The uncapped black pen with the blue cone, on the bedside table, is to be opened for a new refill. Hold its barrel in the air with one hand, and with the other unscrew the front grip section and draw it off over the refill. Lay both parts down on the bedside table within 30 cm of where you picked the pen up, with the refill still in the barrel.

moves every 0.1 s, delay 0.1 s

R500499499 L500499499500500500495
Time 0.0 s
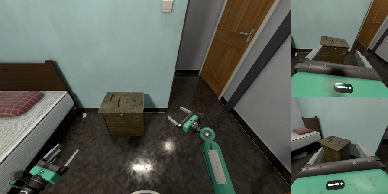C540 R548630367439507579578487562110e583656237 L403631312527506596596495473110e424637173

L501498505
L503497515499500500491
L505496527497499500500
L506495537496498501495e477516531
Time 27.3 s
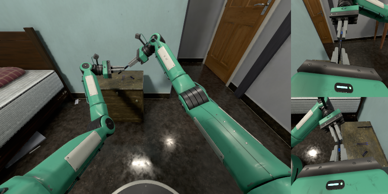C540 R474569414422562508484468593008e549571331 L464573414596508527522539411009e447606321

R500497498544464497500
R500497498544464497500
R500497498544464497500 L501500500
R500497497541466497500
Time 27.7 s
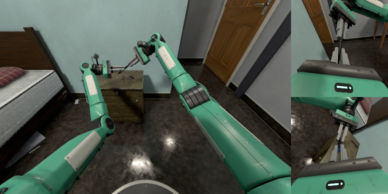C540 R474568414422562508445426537008e551570331 L464573414596509527522539411009e447606321

R500498497527478498500e497499501
hold
R500499498501498500500
hold
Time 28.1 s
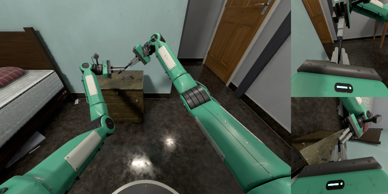C540 R474568414422562509437422497008e551570331 L464573414596509527521539411009e447606321

hold
R501498498495503501508
R501498498488508502500
R501500498475519503500
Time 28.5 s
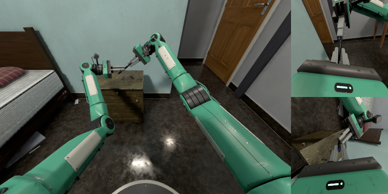C540 R474568414422562508438422502016e551570331 L464574414596509527522539411009e447606321

R500500499463530503500
R500500499457535504500
R500498499456535504500e495500498
R501499499455535504500
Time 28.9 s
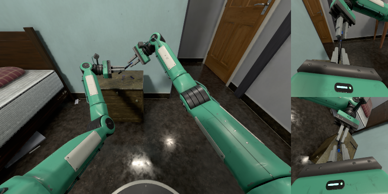C540 R474568414422562508457437565016e550571331 L464574415596509527522539411009e447606321

R500499499455535504500
R501500499455536504500
R501499499456536504500e494503499
R501499498456535504500
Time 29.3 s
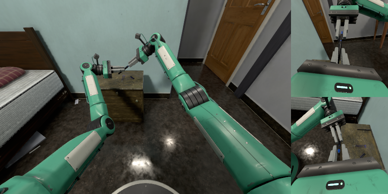C540 R474568414422562508504493600016e548571330 L464574414596509527522539411009e447606321

R500499498456535504500
R500499499456536504500
R500499499456536504500
R500499499456535504500
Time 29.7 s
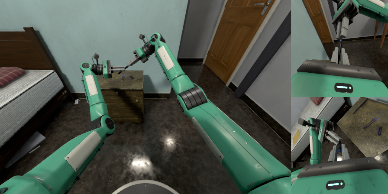C540 R474568414422562508549553569016e547572330 L464574415596509527522539411009e447606321

R501499499455535504500e494498499
R501499499456535504500
R500500499455536504500
R500499499455536504500
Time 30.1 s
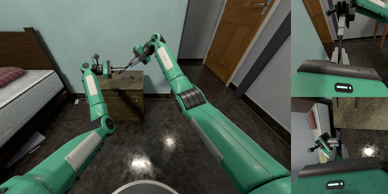C540 R474568414422562508562578503016e546573330 L464574415596509527522539411009e447606321

R500498499456535504500e492500498
R500499499456535504500
R500500498456535504500
R501499499456535504500
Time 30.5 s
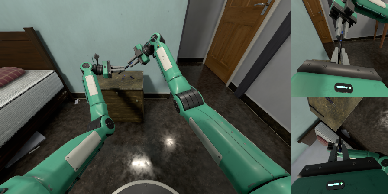C540 R474568414422562508533552421016e543574329 L464574415596509527522539411009e447606321

R501498499456535504500
R500498499455535504500
R500499499459532503496e492497498
hold
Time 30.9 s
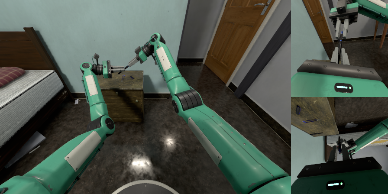C540 R474568414422562508490499401016e542573329 L464574415596509527522539411009e447606321

R501499498501500500497
R501498499523482498500
R501499499537470497497
R501499499543466496500
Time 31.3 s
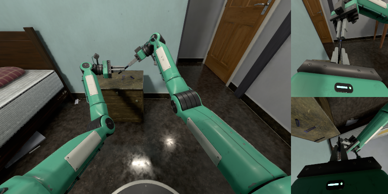C540 R473568414422562508491501400008e542573329 L464573415596509528522539411009e447606321

R502499499544465496500
R501498499545465496500
R501498499544465497500e502497501
R501498499545465497500
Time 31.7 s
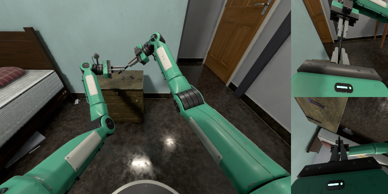C540 R474568414422562508540558429008e544573330 L464573415596509528522539411009e447606321

R501498499545465496500
R501498500545465496500
R501497500545464497500
R501497499544465497500e500498501
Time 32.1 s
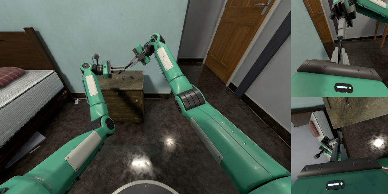C540 R474569414422562508563578505008e546572330 L464574415596509528523539411009e447606321

R501498499544465497500
R500498499545465497500
R501497500545465497500
R501497499544465497500
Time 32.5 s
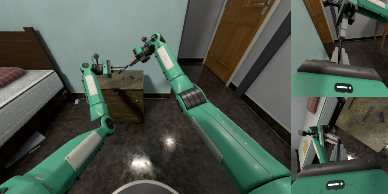C540 R474568414422562508544546577008e548572330 L464573415596509528523539411009e447606321

R501497499545464497500
R500497499545464497500
R500497499544465497500
R500497498544465497500e500497501
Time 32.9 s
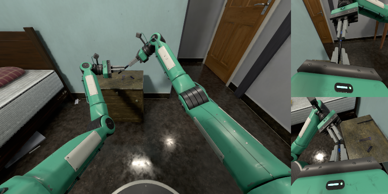C540 R474568414422562508496483599008e550571331 L464573415596509528522539411009e447606321

R501497498544464497500
R501497498544464496500
R501498499544465496500
R501498498544464497500e499499500
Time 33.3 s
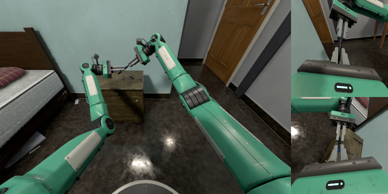C540 R474569414423563508451432555008e551570331 L464574414596509527522539411009e447606321

R501498498541466497500
R500498498526479498500
hold
R501498498501498500500
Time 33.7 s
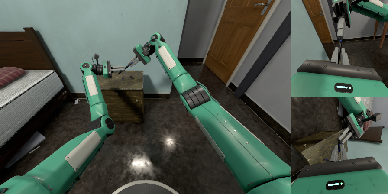C540 R474568414422562509437422497008e551571331 L464574414596509527522539411009e447606321

hold
hold
R501498498495503501508
R501498498489508502500
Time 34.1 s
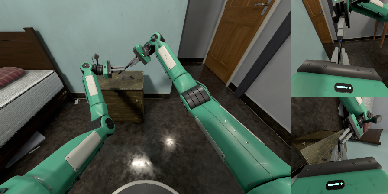C540 R474568414422563508437422498008e551570331 L464574414596509527522539411009e447606321

R501499499475519503500
R501500499462530504500
R500499499457535504500
R501500499456535504500e495501500
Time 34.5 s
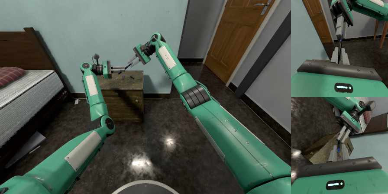C540 R474568414422562508449429548016e551571331 L464574415596509527522539411009e447606321

R500499499456535504500
R500500499455535504500
R501499499456535504500
R501499499456536504500e493503499
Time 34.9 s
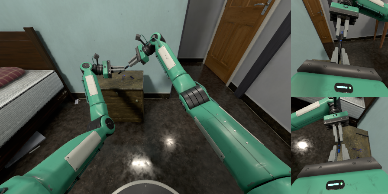C540 R474568414422562507491477597016e549571331 L464574415596509527522539411009e447606321

R501499499456535504500
R500499498455535504500
R500499499456535504500
R500499499456536504500
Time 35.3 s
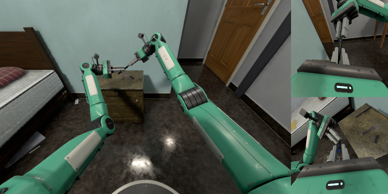C540 R474568414422562507540541582016e547572330 L464574414596509527522539411009e447606321

R500499499455536504500
R501499499456535504500
R501499499456535504500e494500499
R501500499456535504500
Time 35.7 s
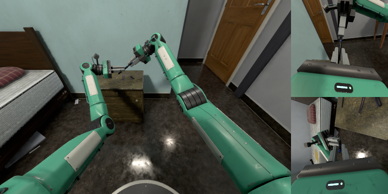C540 R474568414422562508562577513016e546572330 L464574415596509527522539411009e447606321

R500499498456535504500
R500499498455535504500
R500498499455535504500e492498499
R500498499456535503500
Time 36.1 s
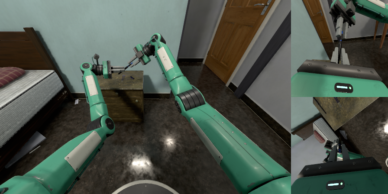C540 R474569414422562508543563436016e544573329 L464574415596509527522539411009e447606321

R500499499455536503500
R501499499456535504500
R500500499456535504500
R500499499459533504496e492500498
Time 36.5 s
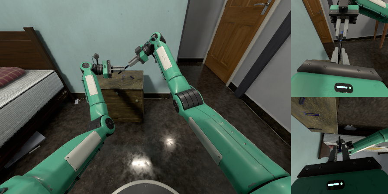C540 R474568414422562508496507400016e542573329 L464573415596509527522539411009e447606321

R500498498478518502500
R501499498501500500497
R501499499523482498500
R501499499537470497497
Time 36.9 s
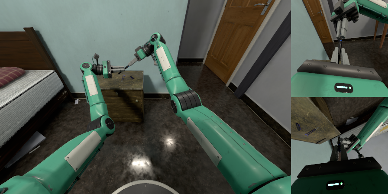C540 R474568414422562508480487403009e541574329 L464574415596509527522539411009e447606321

R501499499543465496500
R501499499545465496500
R501498500545465496500
R501498500545465496500
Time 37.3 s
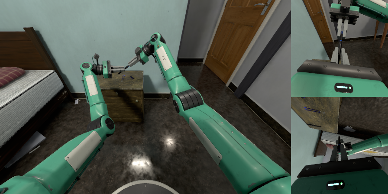C540 R474568414422562508529546416008e544573330 L464574415596510528522539411009e447606321

R501498500545465496500e501497501
R501499499545465496500
R501498499545465497500
R501498500545465497500
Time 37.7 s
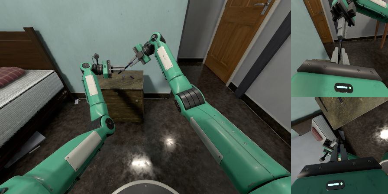C540 R474568414422562507561578484008e546572330 L464573415596509528523539411009e447606321

R501498500545465497500
R501497500545465496500
R501497500545464496500e499496499
R501497500545464497500
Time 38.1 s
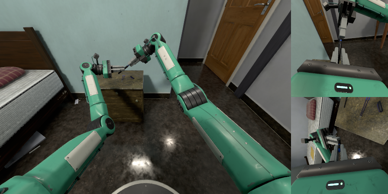C540 R474568414422563508553558562008e547571330 L464573415596509528523539411009e447606321

R500498499544465497500
R501497499545465497500
R500497499545464497500
R500496499545464497500
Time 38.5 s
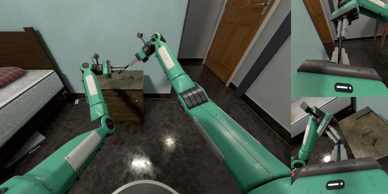C540 R474568414422563508510500600008e549571331 L464573415596509528522539411009e447606321

R501497499544464497500
R502497498544464497500
R501497498545464497500e500499500
R500498498541467497500
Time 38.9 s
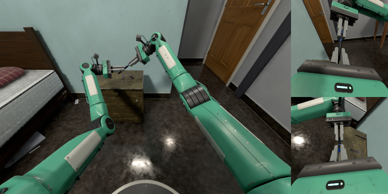C540 R475568414422562508460442571008e551570331 L464573414596509527522539411009e447606321

R500499498526479498500
R500499498510492500500
hold
hold
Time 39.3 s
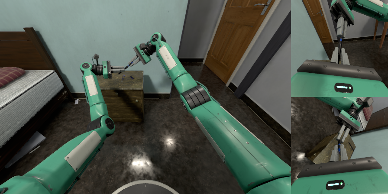C540 R475568414422562508445426538008e551571331 L464574414596509527522539411009e447606321

R502497499
R504496499499500500500
R507494499494504501500
R510492498488509501500
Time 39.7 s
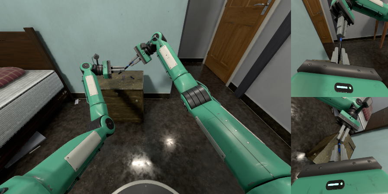C540 R476567414422562508445426539008e551570331 L464574414596509527522539411009e447606321

R513490498485512501500
R515487497485512501500
R516487497485512502500
R516487498485512502500
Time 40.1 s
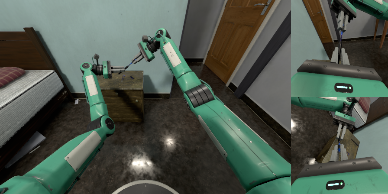C540 R482562413422562507457438565008e555569331 L464574415596509527522539411009e447606321

R515488498485512501500
R513489498487510501500
R507494498492506501500
hold
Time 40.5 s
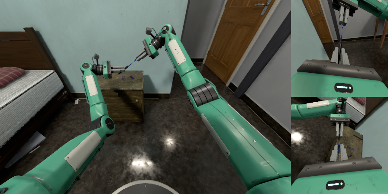C540 R487558413422562507468450581008e558568332 L464574415596509527522539411009e447606321

R500499499
hold
R500499499 L500499500500499500500
R497504502500502501500 L496502505499497500500
R493510506499505502500e491508500 L492506511498493500500
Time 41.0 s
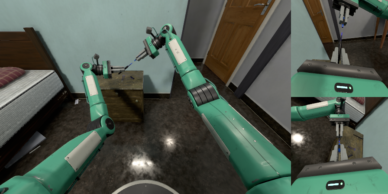C540 R487559413422561508470450581008e558568332 L463574415595509529523539411009e447607321

R489516509497507503500 L487509517496489499500
R487518511496509504500 L485511520495486499500
R488519513496512505500 L483511521495484500500
R487519512496513505500 L483511521494482500500
